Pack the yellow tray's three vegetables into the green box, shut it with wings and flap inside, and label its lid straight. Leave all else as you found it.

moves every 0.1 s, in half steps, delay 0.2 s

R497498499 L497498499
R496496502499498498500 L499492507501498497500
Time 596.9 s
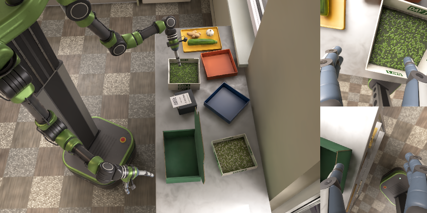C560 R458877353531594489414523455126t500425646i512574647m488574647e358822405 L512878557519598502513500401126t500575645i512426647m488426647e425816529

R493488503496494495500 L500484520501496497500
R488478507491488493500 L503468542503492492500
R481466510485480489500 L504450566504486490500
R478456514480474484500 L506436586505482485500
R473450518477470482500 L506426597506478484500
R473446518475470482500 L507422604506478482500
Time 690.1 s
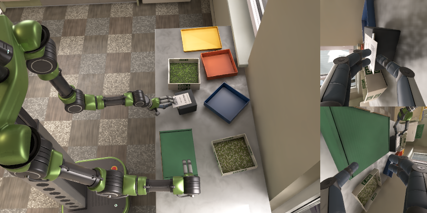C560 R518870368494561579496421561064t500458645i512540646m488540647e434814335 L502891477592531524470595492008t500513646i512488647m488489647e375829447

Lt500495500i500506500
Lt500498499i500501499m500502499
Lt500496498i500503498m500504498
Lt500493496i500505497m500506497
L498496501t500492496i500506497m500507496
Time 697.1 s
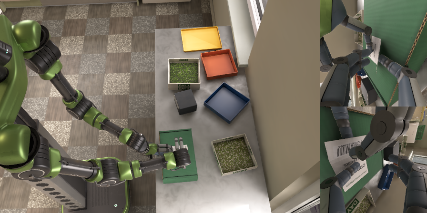C560 R509879402495560579494420560061t500462645i512540646m488540647e429817347 L497882396586550508450587496017t500519645i512485647m488485647e384828437

Rt500479499 Lt500501500
Lt500499500
Rt500479499
Rt500478499 L497498499501500502500
L496498500500500504500t500499500
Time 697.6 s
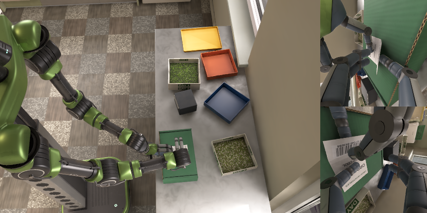C560 R509879402495560580495420560062t500461645i512540646m488540647e429817347 L497882395586550507450587496017t500519645i512485647m488485647e384828436

L490496498500500506500t500498500
Rt500477499 L484496498499500509500
L475494498500500511500
Rt500476499 L468494496498500512500t500496499
L459494496498500512500t500494498
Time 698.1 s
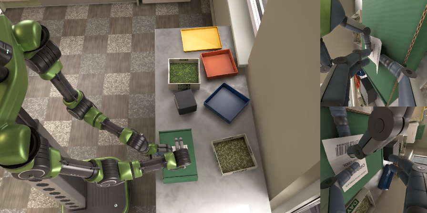C560 R509879402494560579495420560061t500461645i512540646m488540647e429817347 L495882395584554507446584496019t500521647i512485647m488485647e384828436

Rt500475498 L453494496
L455494497499500507500t500493497
Rt500474498 L460496497
L471494497t500493496
Rt500473498
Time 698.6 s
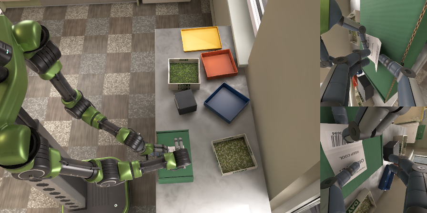C560 R509879402494561579496420560062t500461645i512540646m488540647e429817347 L489882395581558507442581495016t500518647i512485647m488485647e381828438

L494500500501500502500t500501500
L501502502
Lt500503502
Rt500474498
hold
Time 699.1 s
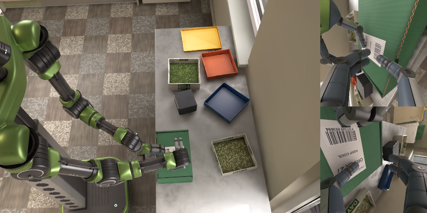C560 R509878402495560579495420560063t500460645i512540646m488540647e429817347 L486881394580559507441581495013t500515645i512485647m488485647e380828439

hold
L504502498
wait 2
Rt500473498
L501500502
hold
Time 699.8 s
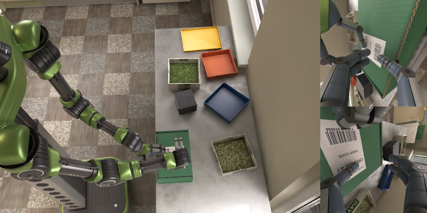C560 R509878402495560579495420560063t500459645i512540646m488540647e429817347 L487881394580559507441581495014t500516646i512485647m488485647e380828438

hold
R499514498 L494500500t500505500i500495500m500495500
R498508496 L485500500499502498500
R498500496501502502500 L470502500500504496500
R500492494501504502500 L459502500501506493500
R505486491500504500500t500476498 L452508501500506489500
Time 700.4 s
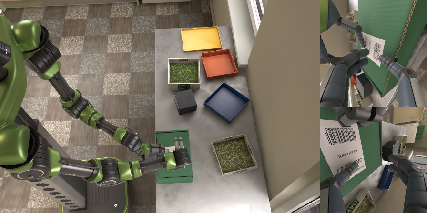C560 R509878402494560580496420560066t500457646i512540646m488540647e429817347 L484881395581558506442581496022t500521646i512481647m488481647e378829440

R509486490500504500500 L454516500500504485500
R514494492t500484498 L465530500501504482500
R519502494t500490498 L480538500502502480500
R516512496t500494498 L498538501501502482500
R506520498t500497499 L509530501501502487500
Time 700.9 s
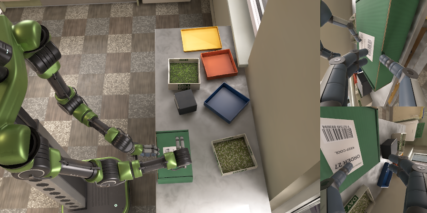C560 R512875401496560580497420560077t500445646i512540646m488540647e430816347 L477886395588548504452588498024t500521646i512480647m488480647e370829445

R487522499t500499499 L518518501499500492500
R470520500t500499500 L522508501
R452518501t500499500 L527502502
R444514500t500499500 L531502502
R441510499t500498500 L529500501
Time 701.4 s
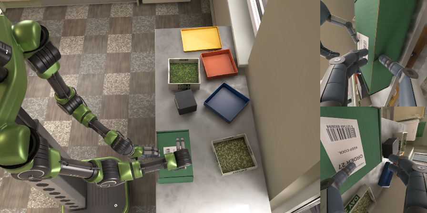C560 R509877401497561579497421561068t500454645i512540646m488540647e427818347 L479889395590544504456590498022t500520645i512480647m488480647e371829444

R442506496t500498500 L526500500t500502501
R449494493 L515496500
R458482487t500497500 L503490503
R474464474t500498500 L484482513t500502501
R487452458t500503500 L468470527501500502500
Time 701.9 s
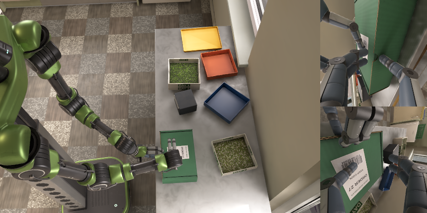C560 R498876399496560580497420560068t500454645i512540646m488540647e417823344 L484888395590544504456590498024t500522646i512480647m488480647e373829443

R496444439t500504500 L456462545500500504500t500499500
R500444422t500504500 L452452557500500506500
R503446414 L454448565500500506500
R503450414 L456450566500500506500
R503462429 L464458554500500506500
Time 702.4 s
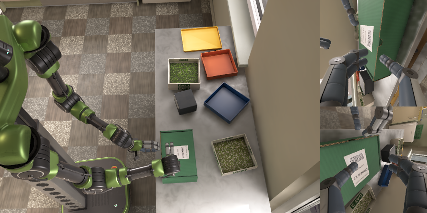C560 R498865385497560580497420560064t500458645i512540646m488540647e414824340 L475880405588548504452588498024t500521646i512480647m488480647e364829449

R502472449 L473470540
R501484471 L484482524
hold
R498496496
hold
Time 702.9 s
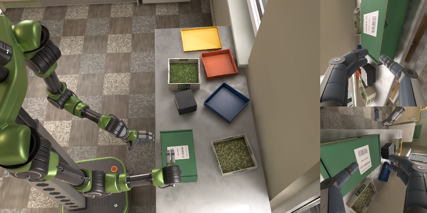C560 R498861377496560580497420560064t500458645i512540646m488540647e414824338 L471875412587550504450587498024t500521646i512480647m488480647e356828453

hold
hold
hold
hold
L497498499
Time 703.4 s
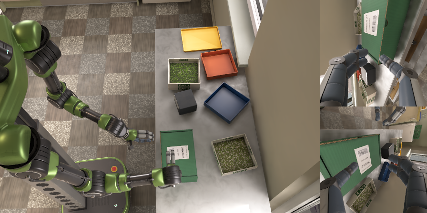C560 R498861377496560580497420560064t500458645i512540646m488540647e414824338 L471875412587550504450587498024t500521646i512480647m488480647e356828453

hold
hold
hold
hold
hold
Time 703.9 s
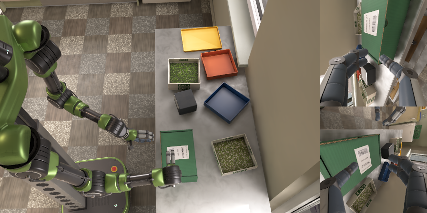C560 R498861377496560580497420560064t500458645i512540646m488540647e414824338 L471875412587550504450587498024t500521646i512480647m488480647e356828453

done
